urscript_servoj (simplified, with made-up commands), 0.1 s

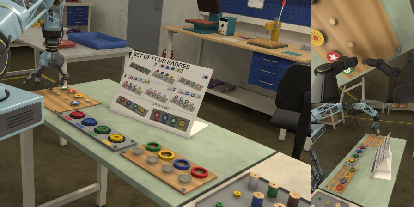R joints -19 68 26 62 -29 56 -79, 794 456 37, -1 0 -100, -58 82 0, 22, tips 0 -24 158, 30 125 157, 0 21 160, -30 125 157. Torso joints 606. Camera -482 -787 615, 83 43 -34, 49 -87 9
servoj([-0.3375, 1.1857, 0.4504, 1.0784, -0.5021, 0.9849, -1.3728])
rq_move(219)
set_thumb([0.000, -0.024, 0.158])
set_index([0.030, 0.125, 0.157])
set_middle([0.000, 0.021, 0.160])
set_ring([-0.030, 0.125, 0.157])
set_torso([0.606])

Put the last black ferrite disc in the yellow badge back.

servoj([-0.3614, 1.2190, 0.4498, 1.0088, -0.5021, 1.0060, -1.3781])
rq_move(218)
set_index([0.030, 0.124, 0.157])
set_ring([-0.030, 0.125, 0.156])
